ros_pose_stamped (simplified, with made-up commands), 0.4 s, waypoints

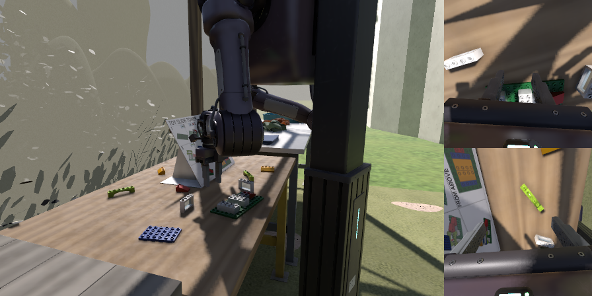R 391 -198 912, 0 0 -100, -93 -36 0, 110. L 281 71 811, -1 0 -100, -1 -100 0, 45. Base. Camera -368 704 1106, 68 -71 -19, -73 -69 -1
right_pose: {position: {x: 0.3907, y: -0.1977, z: 0.9120}, orientation: {x: -0.826, y: 0.564, z: 0.000, w: 0.000}}
right_gripper: {position: 0.1100}
left_pose: {position: {x: 0.2808, y: 0.0710, z: 0.8112}, orientation: {x: 1.000, y: -0.006, z: -0.004, w: 0.001}}
left_gripper: {position: 0.0454}
base: {forward: 0.0000, left: 0.0000, turn_left: 0.000}

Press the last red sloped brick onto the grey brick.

right_pose: {position: {x: 0.3907, y: -0.1979, z: 0.9120}, orientation: {x: -0.826, y: 0.564, z: 0.001, w: 0.000}}
left_pose: {position: {x: 0.3174, y: 0.0776, z: 0.8118}, orientation: {x: 0.958, y: -0.286, z: 0.000, w: -0.001}}
base: {forward: -0.0001, left: 0.0002, turn_left: 0.000}
